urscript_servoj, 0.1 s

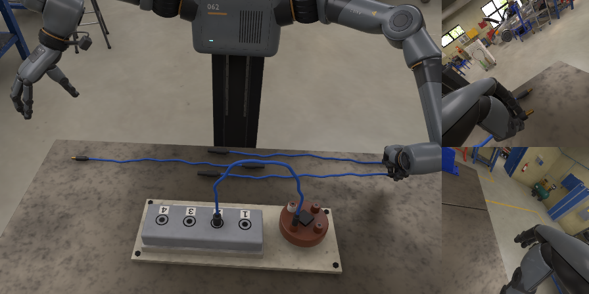R joints 74 99 -57 99 -107 85 -116, 553 -409 327, 0 -1 -100, 71 -71 0, 96, tips 17 -13 122, 29 106 123, 6 107 125, -18 107 121. L joints 81 72 -123 57 -62 96 -7, 442 508 57, -7 10 -99, 100 4 -7, 9, tips 16 -32 123, 24 -57 125, 6 -58 124, -13 -41 57. Torso joints 643. Base. Camera 1186 76 856, -70 -8 -71, -11 99 0
servoj([1.2895, 1.7213, -1.0018, 1.7308, -1.8630, 1.4903, -2.0261]) # right
rq_move(0) # right
set_thumb([0.017, -0.013, 0.122]) # right
set_index([0.029, 0.106, 0.123]) # right
set_middle([0.006, 0.107, 0.125]) # right
set_ring([-0.018, 0.107, 0.121]) # right
servoj([1.4106, 1.2569, -2.1388, 1.0027, -1.0818, 1.6732, -0.1174]) # left
rq_move(232) # left
set_thumb([0.016, -0.032, 0.123]) # left
set_index([0.024, -0.057, 0.125]) # left
set_middle([0.006, -0.058, 0.124]) # left
set_ring([-0.013, -0.041, 0.057]) # left
set_torso([0.643])
set_base([0.000, 0.000, 0.0000])

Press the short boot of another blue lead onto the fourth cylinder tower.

servoj([1.2901, 1.7195, -1.0018, 1.7307, -1.8642, 1.4915, -2.0251]) # right
servoj([1.4406, 1.3220, -2.0976, 1.0025, -1.0145, 1.7451, -0.1386]) # left
rq_move(255) # left
set_thumb([0.022, -0.070, 0.105]) # left
set_index([0.022, -0.034, 0.114]) # left
set_middle([0.006, -0.040, 0.114]) # left
set_ring([-0.013, -0.042, 0.056]) # left
set_base([0.000, 0.000, 0.0001])
